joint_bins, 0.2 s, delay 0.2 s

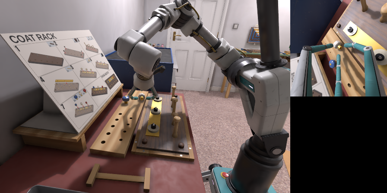R joints 151 -1 -123 86 -69 104 147, 580 -51 60, 13 -68 -72, -14 71 -69, 44, tips 0 -28 199, 25 14 199, -24 14 200. Torso joints 103. Base. Camera 485 605 362, 11 -90 -42, -99 -13 3

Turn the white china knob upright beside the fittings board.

127 151 134 135 132 116 123 64 128 128 128 128 128 128 128 128 128 128 128 128 128
